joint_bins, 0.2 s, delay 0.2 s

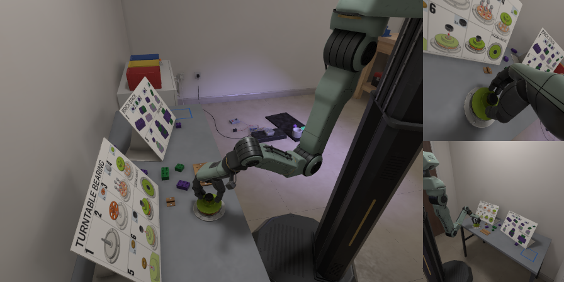R joints -49 4 121 -33 -103 48, 444 271 67, 0 0 -100, 98 -21 0, 41, tips 16 26 148, 32 85 150, 8 87 150, -13 49 74. Torso joints 582. Base. Camera 267 847 716, 23 -79 -56, -96 -28 0

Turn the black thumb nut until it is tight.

128 128 128 128 128 128 89 128 128 128 128 127 128 128 128 128 128 128 129 128 128 128 128
